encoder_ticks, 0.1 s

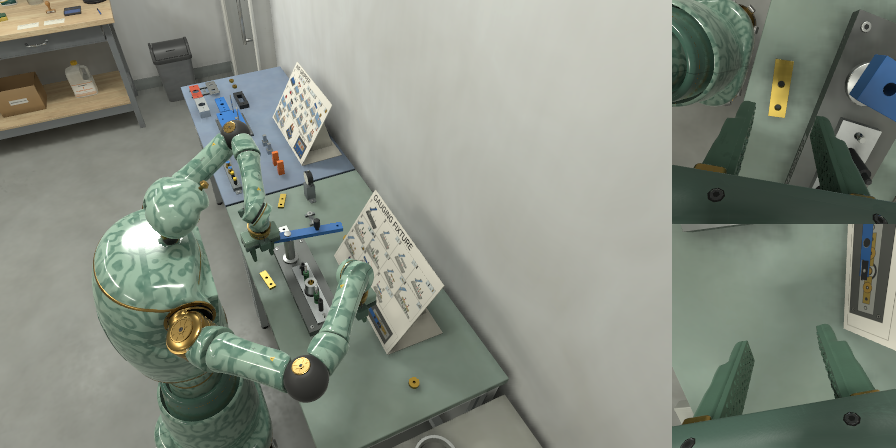R joints 121 53 -107 106 -111 105 -79, 484 -268 151, 0 0 -100, 99 12 0, 52. L joints 127 23 -106 130 137 -93 43, 324 87 138, -2 13 -99, 100 10 -1, 46. Torso joints 281. Base. Camera 182 -898 1252, 26 65 -71, 92 -39 -2
3428,2649,830,3255,789,3243,1151,52,3497,2307,840,3523,3612,991,2536,46,281,0,0,2048

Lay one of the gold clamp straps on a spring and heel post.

3404,2665,800,3168,778,3213,1025,52,3418,2277,781,3525,3483,1040,2591,46,281,0,0,2048
